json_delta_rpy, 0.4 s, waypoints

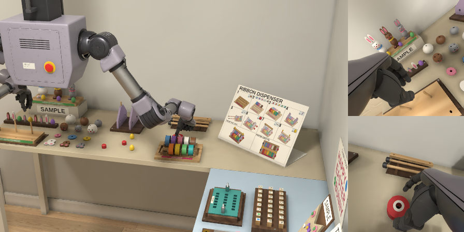R 458 -453 846, 6 35 -93, 97 -23 -2, 42, tips 15 7 125, 24 85 126, 5 44 74, -11 40 66, -27 38 59. L 313 324 975, 0 0 -100, -100 0 0, 20, tips 15 -30 125, 22 -65 126, 5 -64 125, -11 -40 67, -27 -37 59. Base. Camera -1583 -865 1849, 90 19 -40, 21 -98 0

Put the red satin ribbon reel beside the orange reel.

{"right": {"position": {"x": -0.9, "y": -0.7, "z": -29.2}, "rotation": {"roll": -0.2, "pitch": 0.0, "yaw": -0.1}, "thumb": {"thumb_x": 0.2, "thumb_y": -0.1, "thumb_z": 0.0}, "index": {"index_x": -0.3, "index_y": -0.1, "index_z": 0.0}, "middle": {"middle_x": 0.0, "middle_y": 0.0, "middle_z": 0.1}, "ring": {"ring_x": -0.2, "ring_y": 0.2, "ring_z": -0.8}, "little": {"little_x": -0.1, "little_y": 0.0, "little_z": 0.1}}, "left": {"position": {"x": 0.0, "y": -0.3, "z": -0.1}, "rotation": {"roll": -0.1, "pitch": 0.0, "yaw": 0.0}, "thumb": {"thumb_x": 0.1, "thumb_y": 0.1, "thumb_z": 0.0}, "index": {"index_x": 0.0, "index_y": 0.5, "index_z": 0.2}, "middle": {"middle_x": 0.0, "middle_y": 0.5, "middle_z": 0.2}, "ring": {"ring_x": 0.0, "ring_y": -0.7, "ring_z": -0.5}, "little": {"little_x": 0.3, "little_y": -0.1, "little_z": -0.1}}, "base": {"forward": 0.0, "left": -0.1, "turn_left": 0.0}}
